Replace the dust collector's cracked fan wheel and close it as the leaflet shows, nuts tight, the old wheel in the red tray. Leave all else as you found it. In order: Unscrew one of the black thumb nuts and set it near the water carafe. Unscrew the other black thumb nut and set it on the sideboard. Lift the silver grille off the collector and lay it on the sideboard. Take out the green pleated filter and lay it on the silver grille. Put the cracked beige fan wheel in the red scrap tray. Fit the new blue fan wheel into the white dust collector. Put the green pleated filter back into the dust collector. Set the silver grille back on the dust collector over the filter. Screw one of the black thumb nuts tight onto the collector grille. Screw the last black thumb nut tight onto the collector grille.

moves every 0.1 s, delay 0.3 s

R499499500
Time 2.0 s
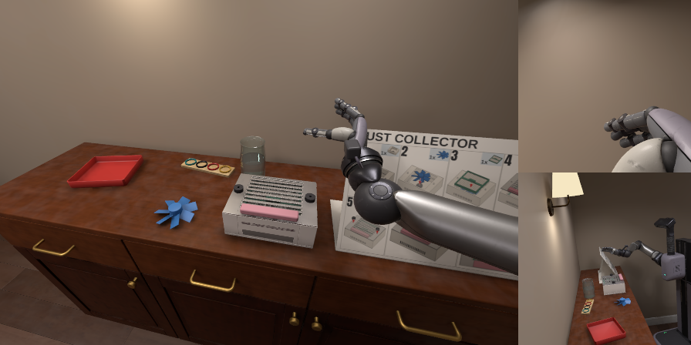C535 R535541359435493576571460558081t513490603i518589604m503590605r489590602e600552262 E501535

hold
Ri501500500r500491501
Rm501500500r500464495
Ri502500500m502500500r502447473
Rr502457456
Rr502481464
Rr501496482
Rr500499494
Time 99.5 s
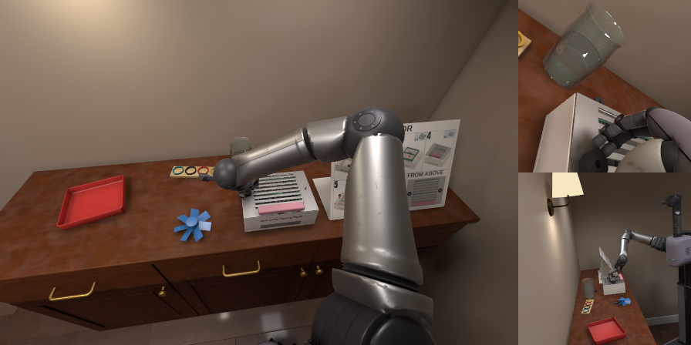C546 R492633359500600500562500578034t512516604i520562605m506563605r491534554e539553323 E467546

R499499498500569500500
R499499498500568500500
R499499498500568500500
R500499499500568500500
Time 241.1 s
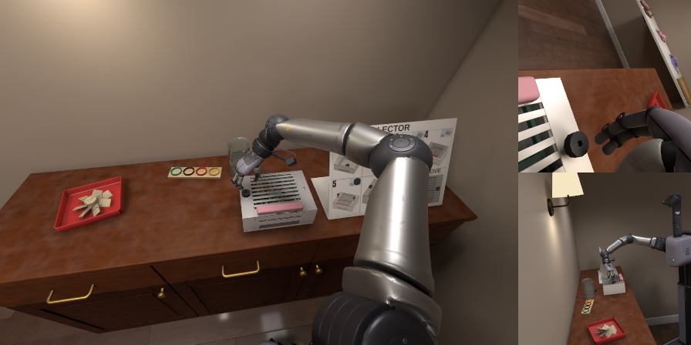C546 R494627365496599516422507438041t512513604i520566605m505566605r492534555e557564322 E467546

R508498515517444484500
R507498516517444482500
R507497516516444479500
R508498517514443477500
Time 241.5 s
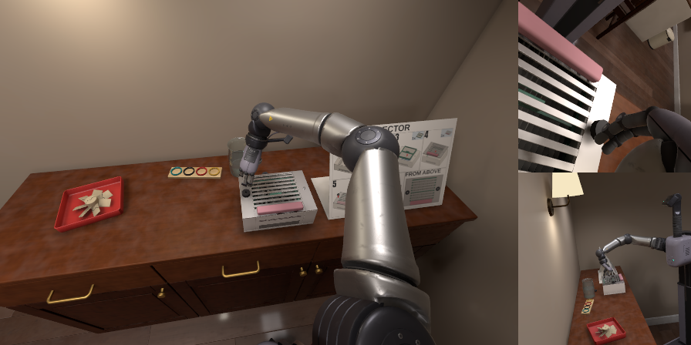C546 R496627371491594532480530407041t512513604i520566605m506566605r492534555e546562324 E467546

R508498517511443475500
R508499518507442474500
R507499519503443473500
R507500519500443473500
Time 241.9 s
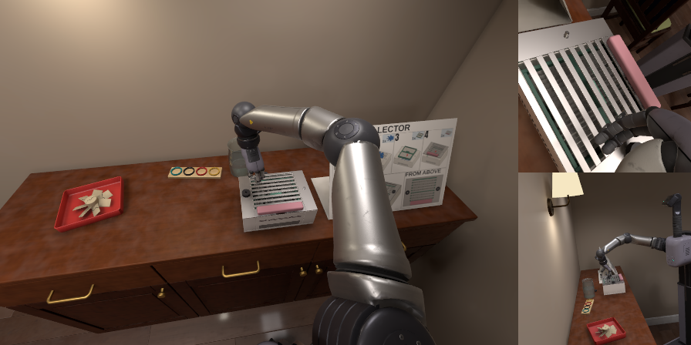C546 R499626377488590542551542424041t512513604i520566605m506566605r492534555e539558325 E467546

R507500518497444475500
R507500518494444477500
R507500518492445479500
R507501518491444481500
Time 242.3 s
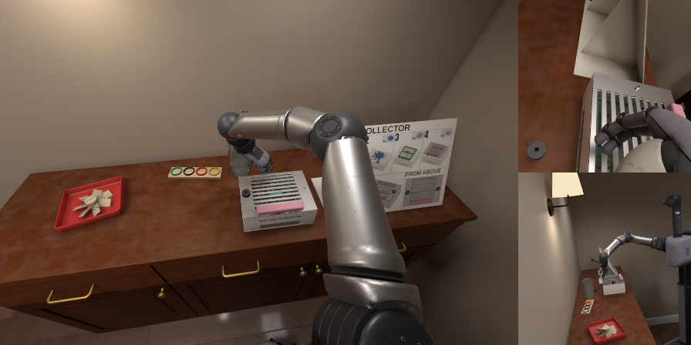C546 R502626384489592537596519479041t512513604i520566605m506566605r492534555e534556324 E467546

R506503518491443483500
R507505517490443486500
R507509517490442488500
R506513517489443491500
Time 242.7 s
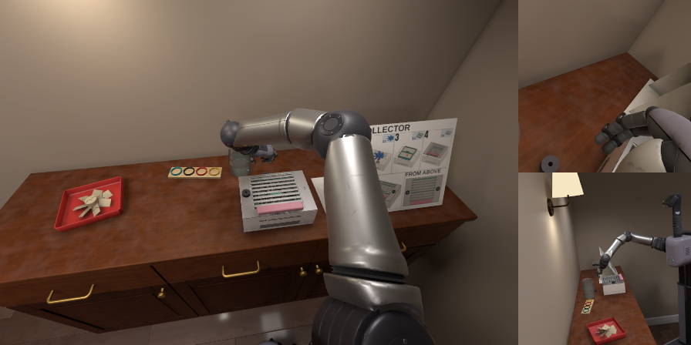C546 R504627390493597522590496544041t512513604i520566605m506566605r492534555e539555324 E467546

R506526515491450493500
R504539512493461496500
R503544506495476498500
R501539502
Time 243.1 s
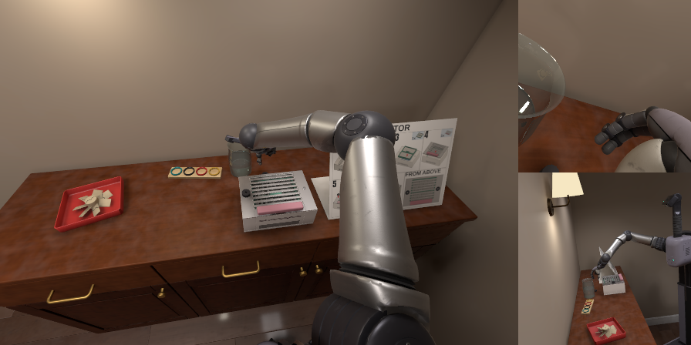C546 R506631396498600505540496592041t512513604i520566605m506566605r492534555e547557323 E467546

R500525500
R499512499
hold
hold
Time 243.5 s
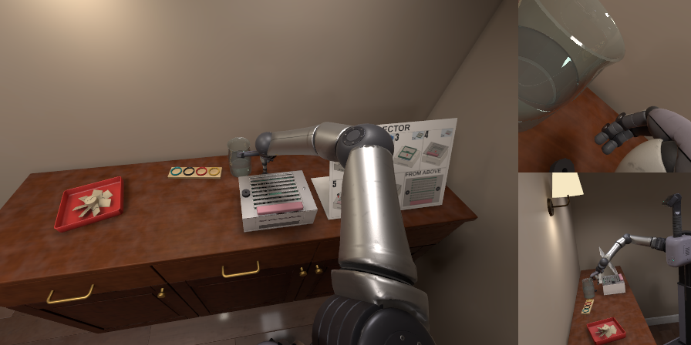C546 R508644398501600499512501599041t512513604i520566605m506566605r492534555e547563324 E467546

hold
R499508499
R498516499
R498522499
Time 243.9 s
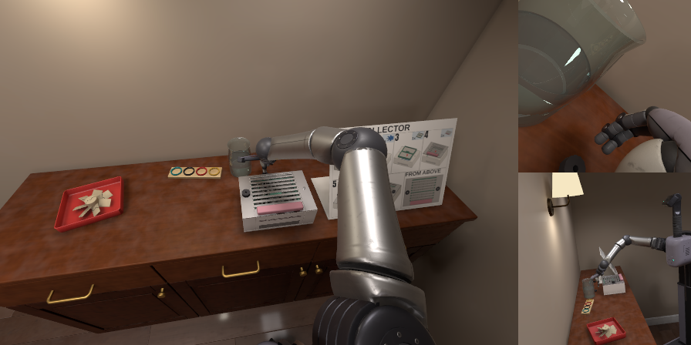C546 R507647399500600499512501599041t512513604i520566605m506566605r492534555e546564325 E467546

R499520499
R499513499
R500506499
hold
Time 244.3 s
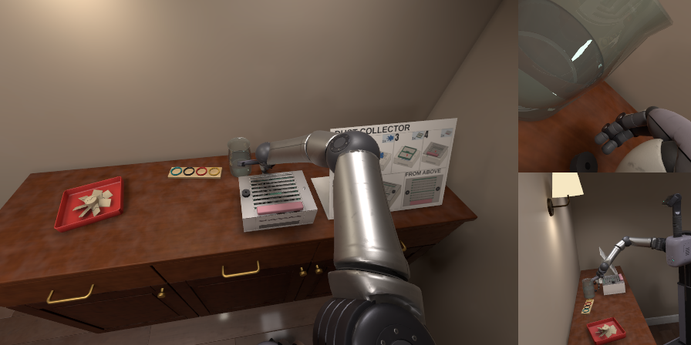C546 R507654399500600499512501599041t512513604i520566605m506566605r492534555e544568326 E467546

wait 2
Rt501505501i500496501m500495500
hold
Rt501505500i500495500m500495500
Rt500505500i500494500m500495500
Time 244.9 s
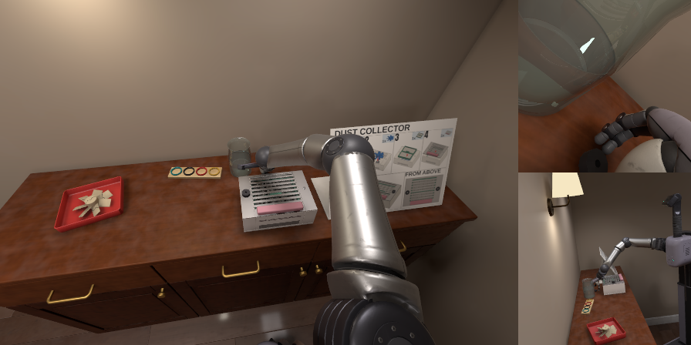C546 R507655399500600499513501599040t512513604i520566605m506566605r492534555e543569326 E467546

Rt500505500i500494500m500495500
Rt500505500i500494500m500494500
Rt500505500i500494500m500494500
Rt500501500i500494500m500499500
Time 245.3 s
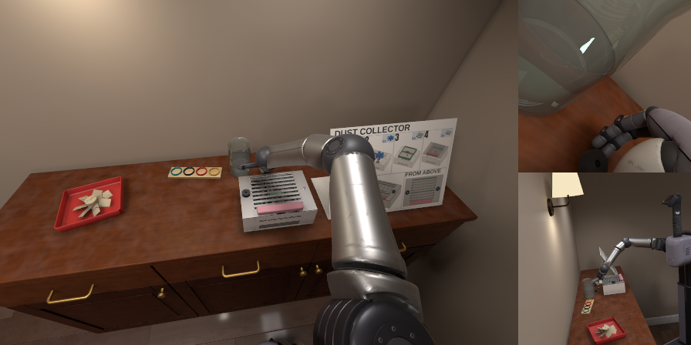C546 R507655399500600499513501599027t513519605i520559606m506559605r492534555e543569326 E467546

Rt500502499i500498499m500498499
Rt500510497i500497498m499496498r500500499
Rt501516495i499495498m499493497r500500497
Rt501514497
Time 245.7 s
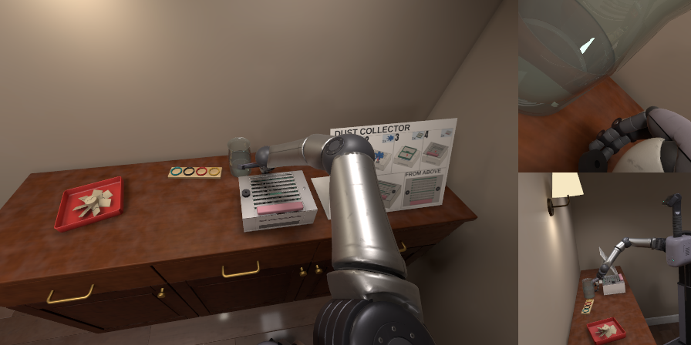C546 R507655399500600499513501599021t513521605i520554606m506555606r492534555e543569326 E467546

R500492499t501513497
R500481499r500500498
R500466499i499494498r500500498
R500452498501500500500t501513496m500493497r500500498e518480493
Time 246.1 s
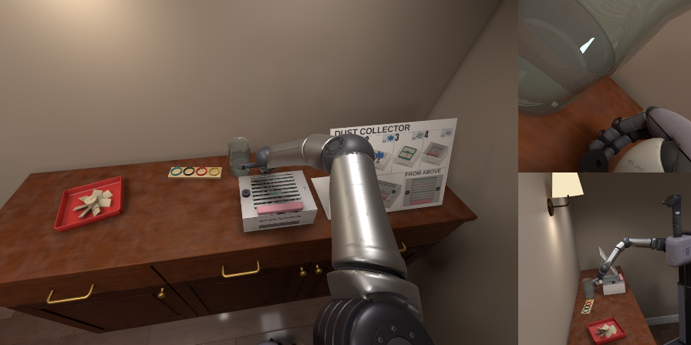C546 R507655399500600499513501599019t513523604i520554605m505555605r492534553e543568326 E467546

R502443495504500500500t501514496r500500498
R506440490508501501500i499494498r500500498
R515448482515502501500t501515495i499493498m500492497r500501498
R522461474522502501500t501517495i499492498m500491497
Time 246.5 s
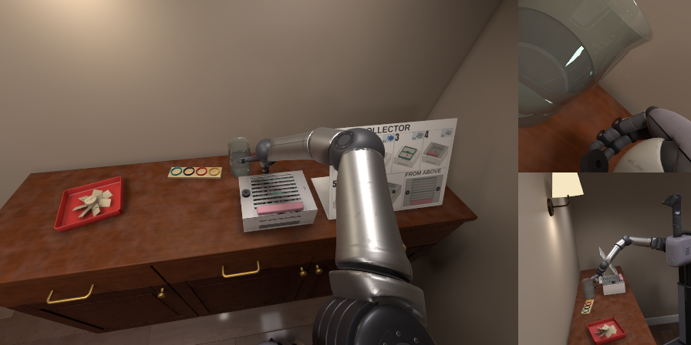C546 R507644399500600500513500599019t513523604i520554605m505555605r492534550e549562324 E467546

R526476467527502502500r500501499e560512472
R527487464530502503500e560531471
R527494464525501503500r499501499e559546467
R526498466514498501500e555562460
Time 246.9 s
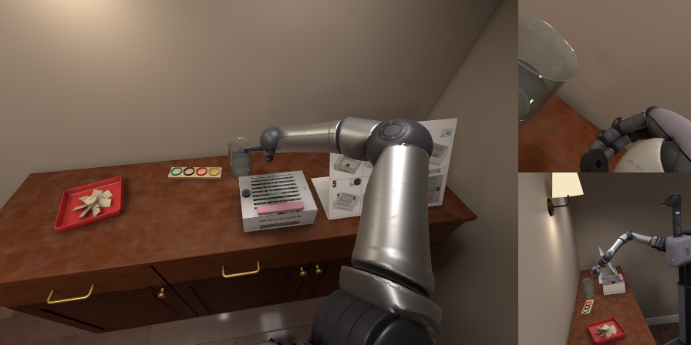C546 R513627393499598519514481597019t513523604i520554605m505555605r492535548e566558316 E467546

R525500467504495499500e548581452
R525502469493492496500
R528503471483490494500
R528504474476487493500
